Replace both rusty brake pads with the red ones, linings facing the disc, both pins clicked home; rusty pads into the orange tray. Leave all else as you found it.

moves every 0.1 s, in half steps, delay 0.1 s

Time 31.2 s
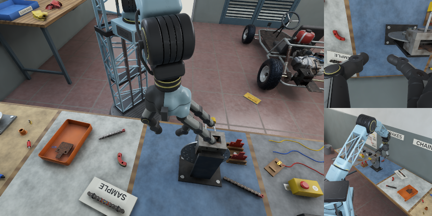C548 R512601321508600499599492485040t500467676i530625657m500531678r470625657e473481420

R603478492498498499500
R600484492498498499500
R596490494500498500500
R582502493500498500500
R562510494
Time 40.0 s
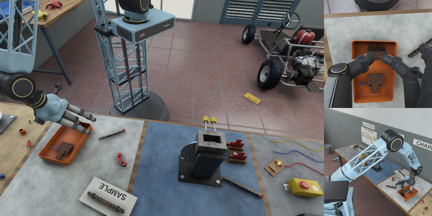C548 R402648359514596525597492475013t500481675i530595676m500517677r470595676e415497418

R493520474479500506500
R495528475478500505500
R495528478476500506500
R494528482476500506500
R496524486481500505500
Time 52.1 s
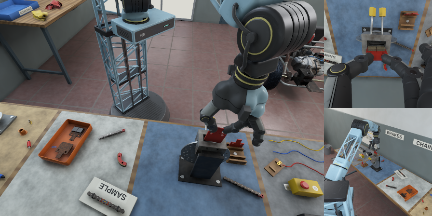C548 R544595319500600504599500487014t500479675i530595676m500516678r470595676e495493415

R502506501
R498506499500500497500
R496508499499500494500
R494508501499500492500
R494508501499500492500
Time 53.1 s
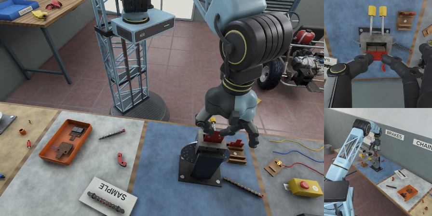C548 R543601319508600503599492487014t500479675i530595676m500516678r470595676e490492415

R499510502
R499510502
R500510500
R500510500
R500510500
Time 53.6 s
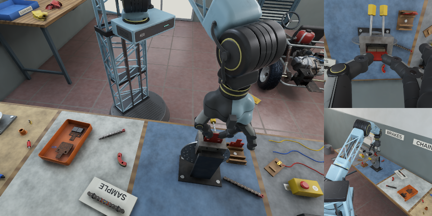C548 R543603319508600503599492487014t500479675i530595676m500516678r470595676e490493414

R499510502
R500510500
R500510500
R500510500
R499510502
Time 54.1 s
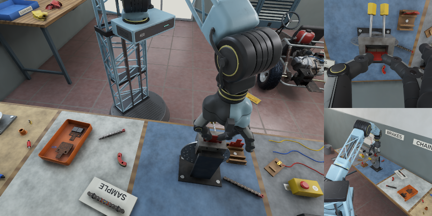C548 R543607319508600503599492487014t500479675i530595676m500516678r470595676e490494413

R499508502
R500508500
hold
R500502500
hold
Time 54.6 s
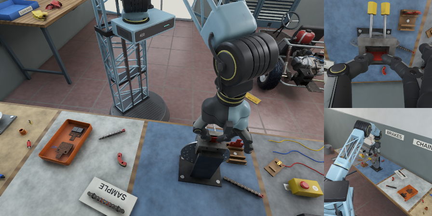C548 R543608319508600503599492487017t500478675i530595676m500518678r470595676e490494413

hold
Rt500508497m500489496
Rt500499500m500499500
Rm500501500
Rt500499500
hold
Rt500499500m500501500
R502498501t500495500i500502499m500505500r500502499
R502492501t500490500i500514492m500511500r500515492
R502476501t500488500i500517491m500511500r500517491
R503462503t500493500i500521487r500516490
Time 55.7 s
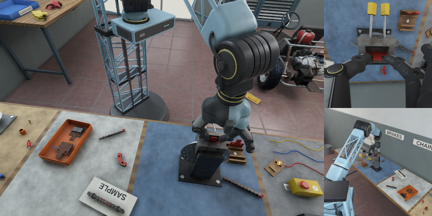C548 R543606319508600503599492487034t500469676i530606670m500527678r470607670e490494413

R514456509t500498500i500516489m500503500r500515490
R528458516i500511491r500513490
R548474524499500502500i500507495
R563492534r500503497
R575512542497500500500r500505496
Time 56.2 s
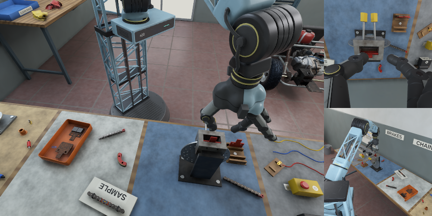C548 R552598324508600502599493487040t500467676i530624658m500530678r470621661e494489418

R579524543
R575536542r500503497
R570546538
R564560535498500499500
R561568533
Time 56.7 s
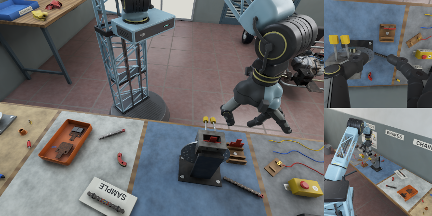C548 R571608335508600501599492487040t500467676i530624657m500530678r470624657e505492420

R557574532497500500500
R554580529
R545584524
R536584519498500499500
R524576512
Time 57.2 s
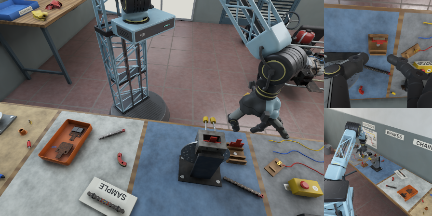C548 R585632342507600500599493487040t500467676i530624657m500530678r470624657e515501419

R514564509
R505546504
R502526501
R500510500
R500502500
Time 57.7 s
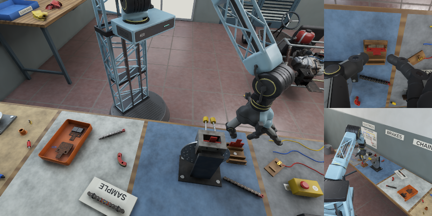C548 R586640343508600499599492487040t500467676i530624657m500530678r470624657e518507417

hold
hold
R500506500t500503500m500496500
R500514500t500505500m500495500
R498522499m500495500
R500526497t500504500m500495500
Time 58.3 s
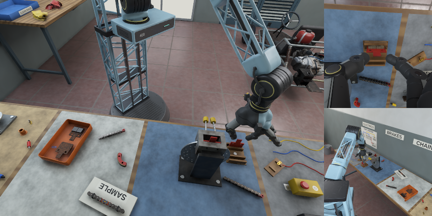C548 R586644343508600499599492487031t500471676i530624657m500526678r470624657e518508416

R498524499t500504500m500495500
R500520500t500504500m500495500
Rt500504500m500495500
R500502500t500504500m500495500
Rt500504500i500501500m500495500
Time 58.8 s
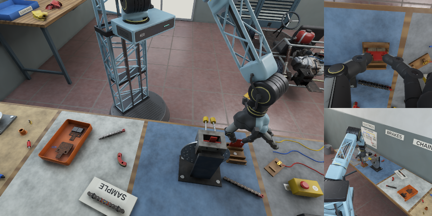C548 R586647343508600499599492487018t500477676i530624657m500519678r470624657e519511415

Rt500504500m500495500
Rt500501500m500497499
Rt500503499i500498502m500493497r500497503
Rt500507498i500494505m500488495r500493506
Rt500508497i500491508m500487495r500493506
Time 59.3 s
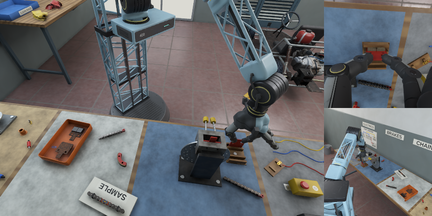C548 R586647343508600499599492487016t500478676i530622659m500517678r470622659e519511415

Rt500509497i500492507m500487495r500492506
Ri500492506m500487495r500492506
R500498500t500510497i500493505m500484494r500492506
R500494500t500514494m500478490r500492505
R500486500t500515494i500499500m500477490r500492505
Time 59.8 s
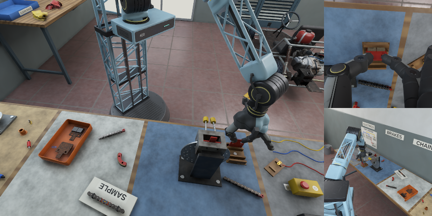C548 R586647343508600499599492487014t500479675i530607671m500516678r470608670e519511415

R500474500i500501499r500492505
R499460502r500492504
R499444502
R496428499500506500500
R488418495501522498500r500495502
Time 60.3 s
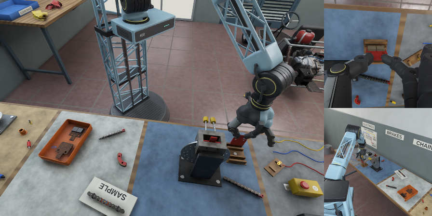C548 R585633343508600499598492484014t500479675i530603673m500516678r470599674e517504418

R480416493501540498500
R471422488503562500500
R462428486504582498500
R456432484504592498500
R453430482504594498500
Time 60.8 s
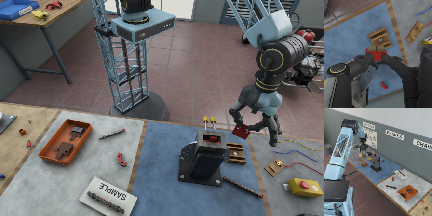C548 R577615339508600496573491432014t500479675i530603673m500516678r470595676e515491427

R454432483504594498500
R454434483504594498500
R454434483506594499500
R454434483506594499500
R457440483503592500500
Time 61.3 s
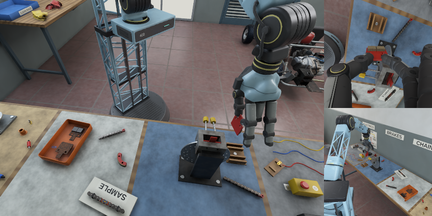C548 R564596334505600494486494401014t500479675i530603673m500516678r470595676e516483435

R457448483503592500500
R457458483503592500500
R457470483504590498500
R456478484504590498500
R456482481504590498500
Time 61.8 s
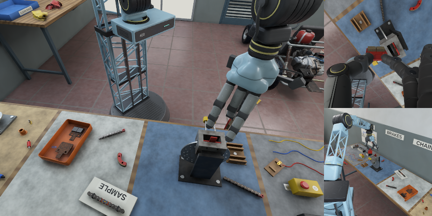C548 R552587329501600494417498444014t500479675i530603673m500516678r470595676e519482438

R457484483503588500500
R460490485503584500500
R466500487503574500500
R471510488503560500500
R479524491503538500500
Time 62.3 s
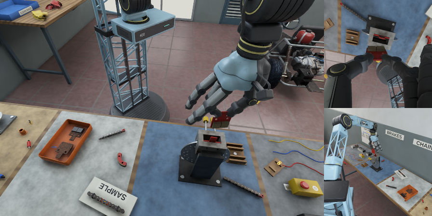C548 R544586325499600497400499504014t500479675i530603673m500516678r470595676e522485437

R491532495500518500500
R496526499
R500516500
R499506502500500500500
hold
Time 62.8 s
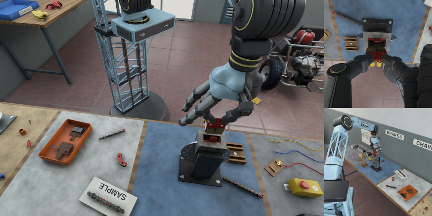C548 R542592325499600497401499512014t500479675i530603673m500516678r470595676e523488435

R500500500
hold
hold
R498502499
R498504499
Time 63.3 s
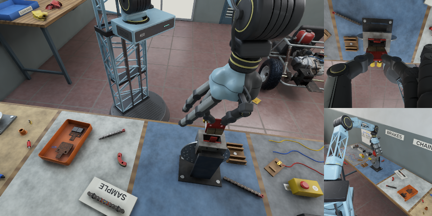C548 R542592325499600497401499512014t500479675i530603673m500516678r470595676e523488435

R498506496501500498500
R498508496
R498508496
R498508499498500499500
R500506500
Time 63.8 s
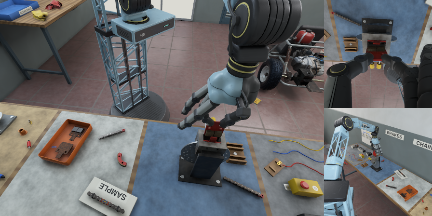C548 R542594324500600497401500512014t500479675i530603673m500516678r470595676e522489434

R497506500
R497506500
R497506500
R499504502500500503500
R502506501502500504500
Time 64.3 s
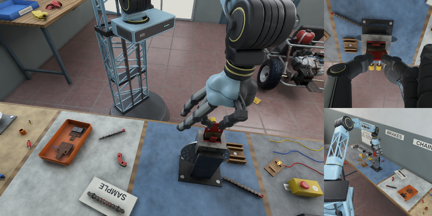C548 R541596324499600497401499512014t500479675i530603673m500516678r470595676e523490433

R506508502501500506500
R506510499501500506500
R506508499501500508500
R506510499501502508500
R506510499501500506500
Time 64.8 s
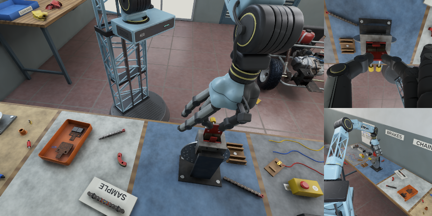C548 R543599324493600498401493513014t500479675i530603673m500516678r470595676e526493433

R504510501500500503500
R502510501
R500510500
R500510500
R499510502
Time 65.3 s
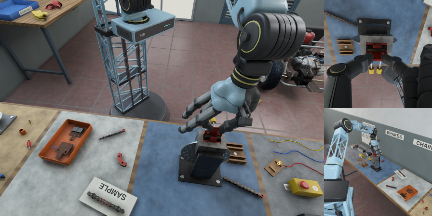C548 R543601324492600498401492513014t500479675i530603673m500516678r470595676e528495432

R500512500
R500510500
R500510500
R500510500
R500510500
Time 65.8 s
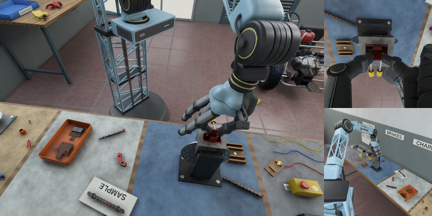C548 R543605324492600498401492513014t500479675i530603673m500516678r470595676e528496432

R500510500
R499510502
R500510503
R502508501
R500506500
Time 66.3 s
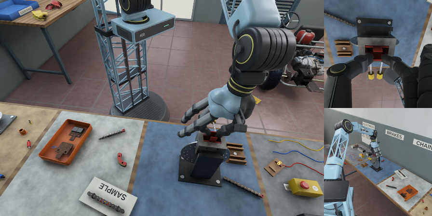C548 R543607324492600498401492513014t500479675i530603673m500516678r470595676e528497431

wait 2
R500502500
hold
Rt500511496i500504498m500483494
Rt500504499i500501499m500494498
Rt500499500i500499500m500501500
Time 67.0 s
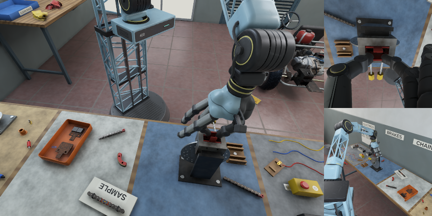C548 R543608324492600498401492513015t500478676i530604673m500517678r470595676e528497431

Ri500499501
Rt500499500
Rt500499500m500500499
Rt500497500i500502499m500503500r500504498
R500498500t500492500i500508494m500509500r500512494
R500492500t500487500i500514490m500513500r500520489
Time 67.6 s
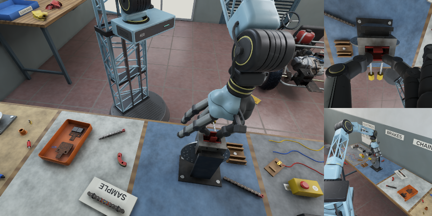C548 R543608324492600498401492513027t500473675i530607671m500524678r470603672e528497431

R499482504t500485500i500510493m500512500r500520488
R498474514501500498500t500487500m500511500r500516489
R498474537501500496500t500489500i500510492m500511500r500510492
R496480561501500496500t500494500i500509492
R493490580502500494500i500505495r500504497
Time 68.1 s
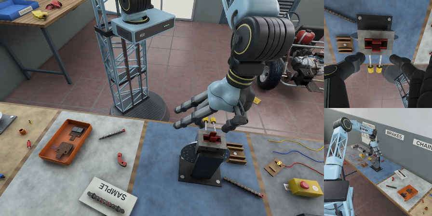C548 R542603331494600499401494513058t500458676i530620661m500539678r470622659e527489437

R494496586502500494500t500499500i500505496
R493506580502500494500i500503497
R495514569502500494500i500503497
R496528551501500496500i500505496
R496540533i500503497
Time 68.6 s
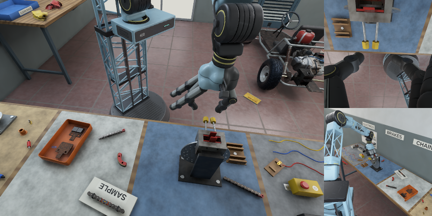C548 R541605350500600499401500513060t500457676i530619662m500541678r470623658e524477448

R498544512501500498500
R500540497i500505496
R498528490i500505496
R498516493
R498506496i500504497
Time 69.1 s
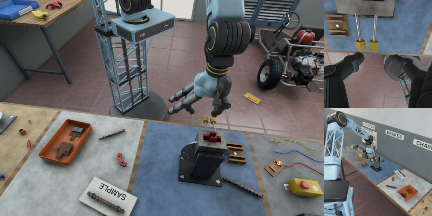C548 R540614351500600500401500513060t500457676i530623658m500541678r470623658e525480445

hold
hold
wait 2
R500500497
R499500492
R499500489
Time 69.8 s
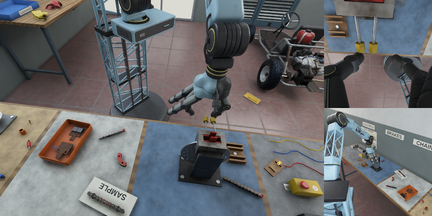C548 R540614350500600500401500513060t500457676i530624658m500541678r470623658e525481445

R499500489
R498500490
R498500490t500500501
R497500487
R497500487
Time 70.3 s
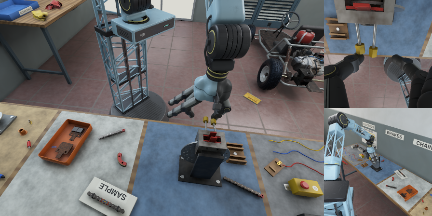C548 R540614347501600500401501513061t500457676i530624658m500541678r470623658e525482443

R497500487t500501500
R497500485
R496500483
R496500486
R496498483
